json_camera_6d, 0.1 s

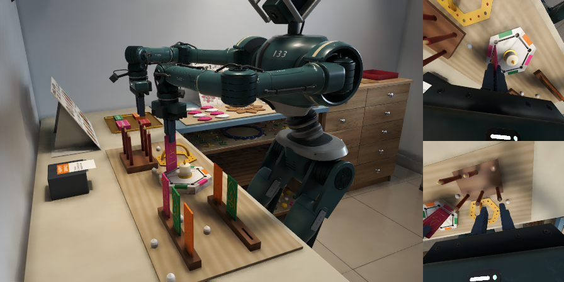R -263 -108 1257, 2 94 34, -41 -31 86, 25. L -134 -9 1094, 1 94 33, 81 19 -56, 3. Base. Camera 1294, -1 -94 -34
{"right": {"position": [-0.263, -0.108, 1.257], "rotation": [-0.913, 0.156, -0.378, -0.408, -0.308, 0.859], "gripper": 0.025}, "left": {"position": [-0.134, -0.009, 1.094], "rotation": [0.586, -0.272, 0.763, 0.810, 0.187, -0.556], "gripper": 0.003}, "base": [0.000, 0.000, 0.000]}

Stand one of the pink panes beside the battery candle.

{"right": {"position": [-0.263, -0.108, 1.257], "rotation": [-0.913, 0.156, -0.378, -0.408, -0.308, 0.859], "gripper": 0.025}, "left": {"position": [-0.134, -0.004, 1.096], "rotation": [0.586, -0.272, 0.763, 0.810, 0.187, -0.555], "gripper": 0.000}, "base": [0.000, 0.000, 0.000]}
